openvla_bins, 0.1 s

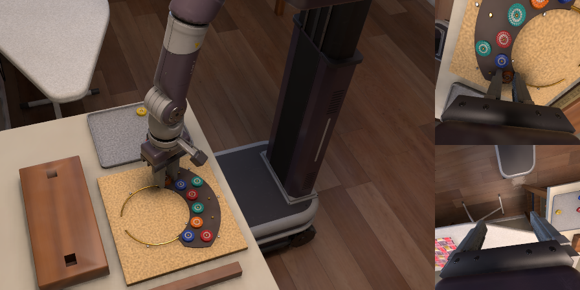R -155 -435 1288, -7 66 75, 36 72 -60, 94. L -115 71 1119, -8 66 74, -74 46 -49, 24. Base. Camera 924, 7 -66 -75

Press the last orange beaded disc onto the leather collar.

128 128 128 128 128 128 255 128 128 128 128 128 128 1 128 128 128
